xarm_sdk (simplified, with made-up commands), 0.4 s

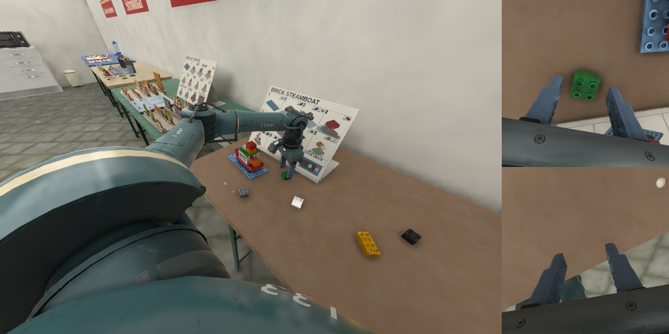R 321 -365 883, 0 0 -100, -30 -95 0, 48. L 536 342 811, -1 0 -100, 42 91 0, 53. Base. Head 47 40. Camera 87 63 1256, 52 56 -64, 74 -68 0
right.set_servo_cartesian([320.7, -364.8, 883.4, -179.9, 0.0, -17.7])
right.set_gripper_position(370)
left.set_servo_cartesian([536.1, 341.7, 811.1, -179.9, -0.7, 155.2])
left.set_gripper_position(406)
base.move(0.0, 0.0, 0.0)
head.move(47.5, 40.1)

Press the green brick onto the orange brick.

right.set_servo_cartesian([320.6, -364.6, 883.5, -179.9, 0.0, -17.7])
left.set_servo_cartesian([537.8, 341.9, 797.1, -179.9, -0.6, 155.0])
base.move(0.0, -0.1, 0.0)
